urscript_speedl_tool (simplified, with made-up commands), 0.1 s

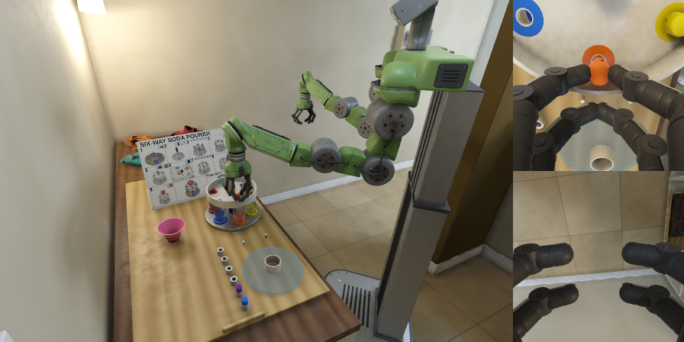R 274 525 1618, 0 100 0, -95 0 -32, 34, tips 19 -25 130, 18 25 130, -18 24 130, -18 -25 130. L -69 561 880, 2 100 -2, 91 -1 41, 10, tips 19 13 145, 18 -13 145, -18 -5 146, -18 4 146. Base. Camera 719, -1 46 89, 100 1 0

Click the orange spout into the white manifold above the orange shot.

right: speedl(in_tool([0.000, 0.000, 0.000, 0.00, 0.00, 0.00]), a=5)
right: rq_move(186)
right: set_thumb([0.000, 0.000, 0.000])
right: set_index([0.000, 0.000, 0.000])
right: set_middle([0.000, 0.000, 0.000])
right: set_ring([0.000, 0.000, 0.000])
left: speedl(in_tool([0.002, 0.004, 0.028, 0.00, 0.00, 0.00]), a=5)
left: rq_move(255)
left: set_thumb([0.000, 0.000, 0.000])
left: set_index([0.000, 0.000, 0.000])
left: set_middle([0.000, 0.000, 0.000])
left: set_ring([0.000, 0.000, 0.000])
set_base([0.000, 0.000, 0.00])
